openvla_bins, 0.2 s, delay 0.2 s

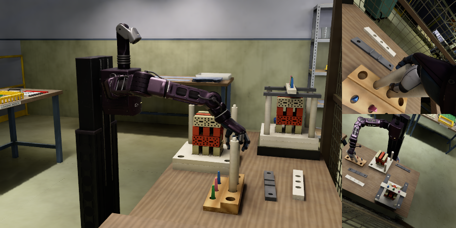R 247 126 1319, 0 98 21, 96 6 -27, 40, tips 13 13 105, 20 65 106, 5 65 105, -8 34 55, -18 33 50. Base. Camera 586, 0 -98 -21

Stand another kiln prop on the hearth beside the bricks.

128 128 128 128 128 128 83 128 130 128 128 126 128 128 126 128 128 128 128 128 128 128 128 128 128
